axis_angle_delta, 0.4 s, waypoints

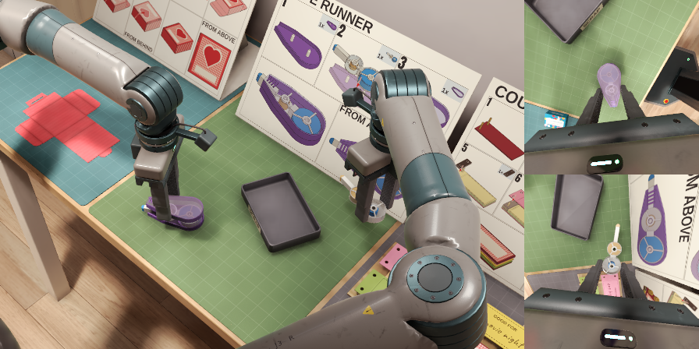R 690 -290 86, 0 0 -100, 93 -37 0, 43. L 515 26 40, 0 0 -100, -91 -41 0, 43. Base. Camera -16 -537 999, 54 37 -76, 58 -81 2

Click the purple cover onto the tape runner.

right position: 0.0 0.0 0.0; gripper: 3.9
left position: 0.1 0.0 -0.4; rotation: -0.75 -0.65 0.10 0.4; gripper: 3.3
base: 0.0 0.0 0.0
